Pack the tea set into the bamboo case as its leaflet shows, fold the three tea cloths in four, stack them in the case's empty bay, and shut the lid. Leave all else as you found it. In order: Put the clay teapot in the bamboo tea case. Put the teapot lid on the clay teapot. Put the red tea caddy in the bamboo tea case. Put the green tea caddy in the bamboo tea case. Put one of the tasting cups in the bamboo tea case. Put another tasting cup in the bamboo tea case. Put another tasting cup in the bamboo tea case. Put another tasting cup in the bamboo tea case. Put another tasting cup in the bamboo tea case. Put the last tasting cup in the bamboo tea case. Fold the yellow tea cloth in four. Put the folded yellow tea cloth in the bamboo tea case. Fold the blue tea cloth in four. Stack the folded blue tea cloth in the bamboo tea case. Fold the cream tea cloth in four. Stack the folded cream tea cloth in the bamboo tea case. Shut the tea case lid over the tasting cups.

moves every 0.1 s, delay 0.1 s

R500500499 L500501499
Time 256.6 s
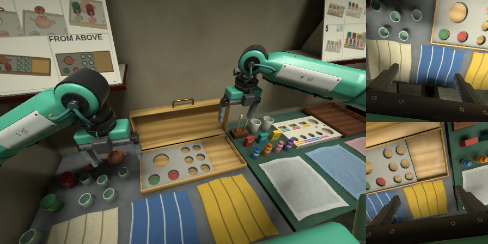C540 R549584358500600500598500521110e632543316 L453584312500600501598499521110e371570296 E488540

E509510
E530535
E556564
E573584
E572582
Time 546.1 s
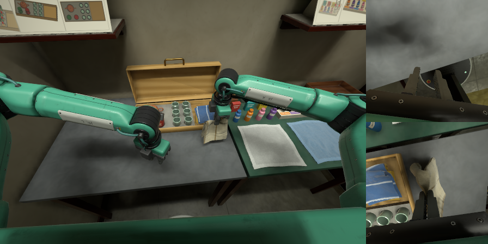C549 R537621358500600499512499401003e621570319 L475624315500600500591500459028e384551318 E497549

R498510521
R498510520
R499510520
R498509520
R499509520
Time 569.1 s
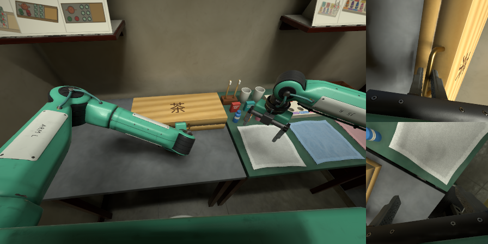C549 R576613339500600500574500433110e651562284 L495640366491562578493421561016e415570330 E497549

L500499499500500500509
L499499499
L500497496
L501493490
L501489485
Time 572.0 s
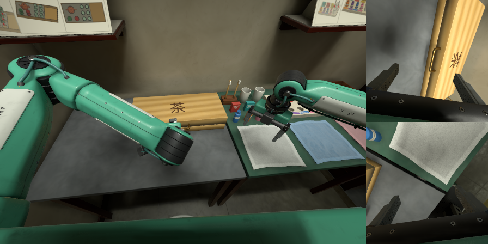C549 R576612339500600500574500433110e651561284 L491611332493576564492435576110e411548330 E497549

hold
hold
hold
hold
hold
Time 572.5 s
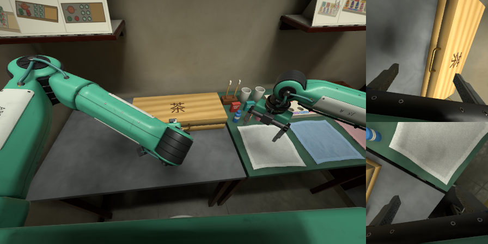C549 R576612339500600500574500433110e652561284 L491611332493576564492435576110e411548330 E497549

hold
hold
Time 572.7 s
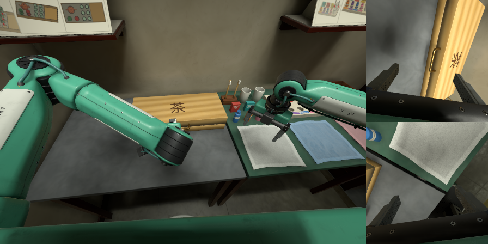C549 R576612339500600500574500433110e652561284 L491611332493576564492435576110e411548330 E497549

hold
hold
hold
hold
hold
L500501499
done
